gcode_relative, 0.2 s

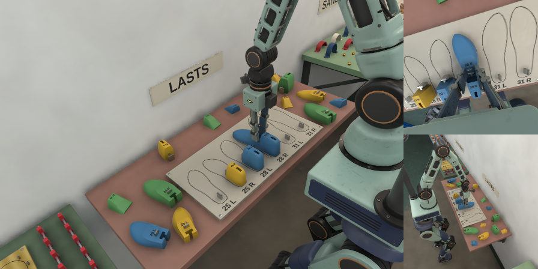R 369 -8 65, 0 -1 -100, 0 -100 1, 26. Base. Camera -107 616 724, 60 -48 -64, -68 -73 -10

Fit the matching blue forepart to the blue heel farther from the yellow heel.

G91 G1 X1.4 Y-5.1 Z14.5 A0.0 B0.0 C0.5 S26.5
